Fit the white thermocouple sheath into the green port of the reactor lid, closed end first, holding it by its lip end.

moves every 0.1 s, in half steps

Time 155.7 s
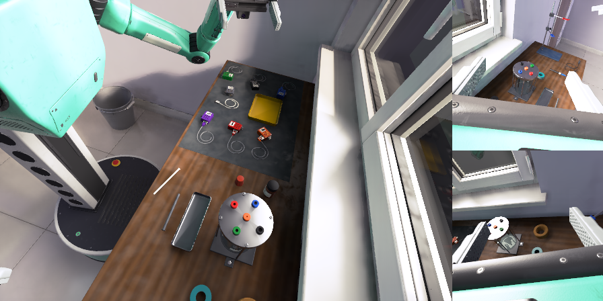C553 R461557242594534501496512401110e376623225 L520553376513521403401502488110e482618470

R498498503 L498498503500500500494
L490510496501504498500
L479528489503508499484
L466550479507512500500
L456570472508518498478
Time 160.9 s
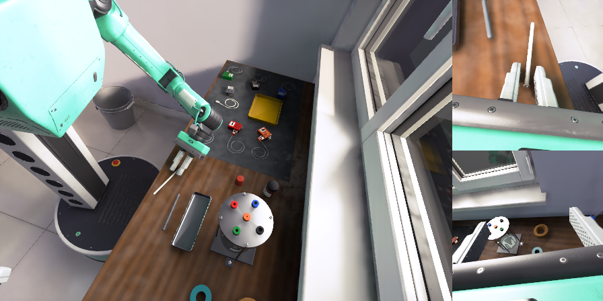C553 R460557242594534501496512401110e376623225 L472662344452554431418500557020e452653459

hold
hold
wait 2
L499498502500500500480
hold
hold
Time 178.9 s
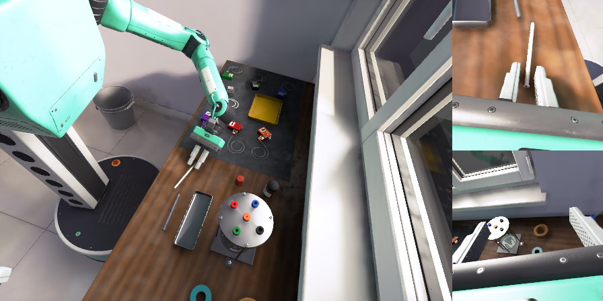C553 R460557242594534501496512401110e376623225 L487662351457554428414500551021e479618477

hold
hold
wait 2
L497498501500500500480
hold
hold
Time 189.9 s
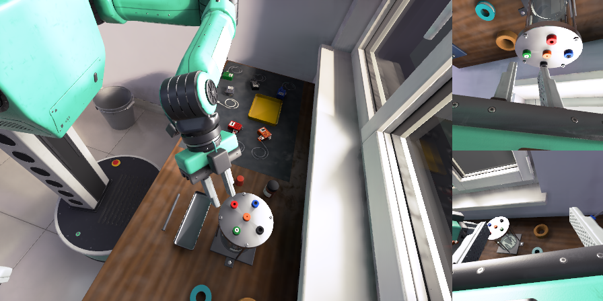C553 R460557242594534501496512401110e376623225 L508604298533584458579500562030e501558412

L470462540
L481476526
L492490514
L497498505
hold
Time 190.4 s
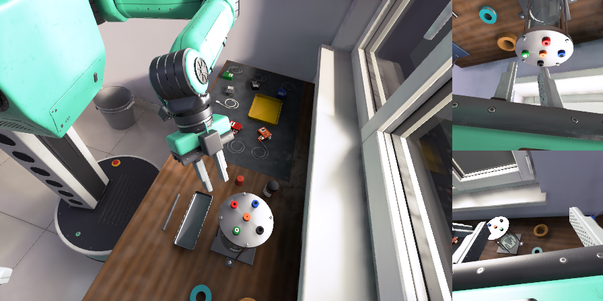C553 R461557242594534501496512401110e376623225 L505600302533585458579500562030e501554417

hold
hold
hold
hold
hold
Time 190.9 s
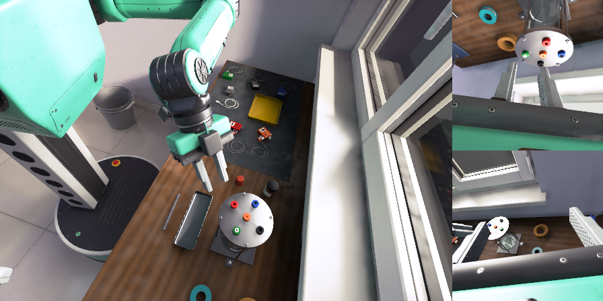C553 R461557242594534501496512401110e376623225 L505601302533585458579500562030e501554417

done
